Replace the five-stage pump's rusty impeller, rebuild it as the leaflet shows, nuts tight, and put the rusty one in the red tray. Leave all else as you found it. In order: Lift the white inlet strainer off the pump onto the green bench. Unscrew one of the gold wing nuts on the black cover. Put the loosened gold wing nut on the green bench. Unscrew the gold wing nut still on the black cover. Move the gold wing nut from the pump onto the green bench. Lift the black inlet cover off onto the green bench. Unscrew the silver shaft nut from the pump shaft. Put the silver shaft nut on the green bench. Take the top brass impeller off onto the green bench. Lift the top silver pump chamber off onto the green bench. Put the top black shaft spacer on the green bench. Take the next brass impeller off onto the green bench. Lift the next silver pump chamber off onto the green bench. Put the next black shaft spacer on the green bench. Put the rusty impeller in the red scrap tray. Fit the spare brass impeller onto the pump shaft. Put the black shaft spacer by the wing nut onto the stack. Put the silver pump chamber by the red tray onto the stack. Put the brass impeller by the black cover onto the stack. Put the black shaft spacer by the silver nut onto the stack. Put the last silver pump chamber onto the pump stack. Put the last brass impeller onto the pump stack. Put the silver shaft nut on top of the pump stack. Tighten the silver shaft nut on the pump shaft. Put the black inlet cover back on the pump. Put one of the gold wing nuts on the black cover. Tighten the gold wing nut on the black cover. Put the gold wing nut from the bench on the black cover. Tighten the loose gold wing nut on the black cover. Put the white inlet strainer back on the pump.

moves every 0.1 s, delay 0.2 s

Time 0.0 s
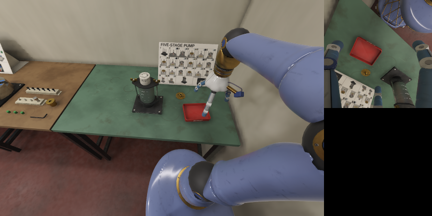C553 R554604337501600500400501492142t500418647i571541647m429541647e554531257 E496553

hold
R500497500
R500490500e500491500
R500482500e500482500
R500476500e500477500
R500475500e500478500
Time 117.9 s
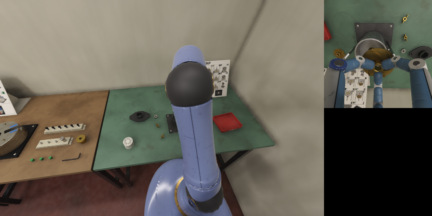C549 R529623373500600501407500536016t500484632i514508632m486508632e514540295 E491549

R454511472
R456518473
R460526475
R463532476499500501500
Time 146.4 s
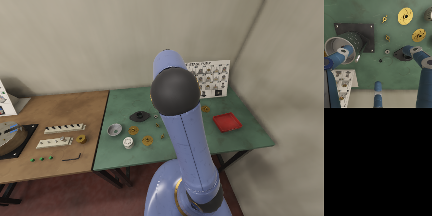C549 R512624373500600500407500536109t500437647i554531646m446531647e508541294 E491549

R551504510e511505516
R538517508
R524530506
R512540502
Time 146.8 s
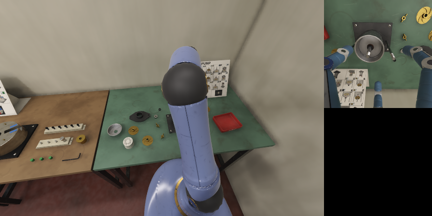C549 R533627377500600500407500536109t500437647i554531646m446531647e513542301 E491549

R505543500
R500536499
R499526500
R500513500
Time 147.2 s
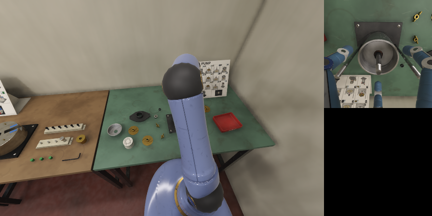C549 R536643377500600499407500536109t500437647i554531646m446531647e512546307 E491549

hold
R500500499
hold
Rt500504500i497498500m502499500
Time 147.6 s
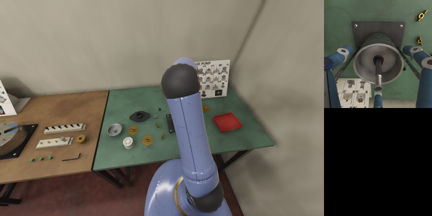C549 R536647377500600500407500536109t500437647i554531646m446531647e512547308 E491549

Rt500510500i492496500m507496500
Rt500512500i489494500m510494500
Rt500509500i490494500m510494500
Rt500498500i500499500m504498500
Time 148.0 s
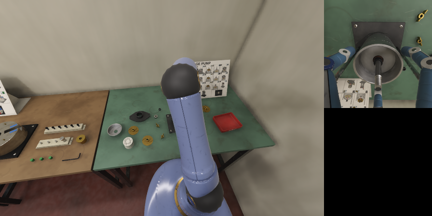C549 R536647377500600500407500536098t500444647i549529646m450529647e512547308 E491549

Ri495497500m505497500
Rt500505500i486492499m513492499
Rt500514499i477487497m522487497
Rt500515499i476487496m523488496
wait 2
R501491500t500513499e497498497
R501482500
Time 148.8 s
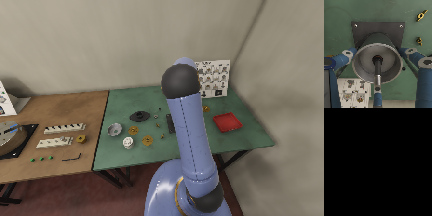C549 R536647377500600500407500536090t500446647i546526647m454526647e512547308 E491549

R500473500
R499469500
R499463501
R501460500
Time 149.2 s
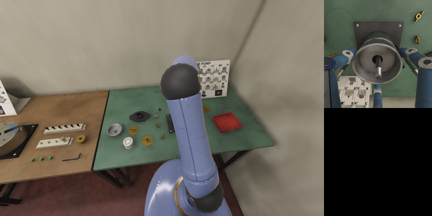C549 R536641377500600500407500536090t500446647i546525647m454525647e512546306 E491549

R505460498
R511463494
R524474487
R537486480e514492487
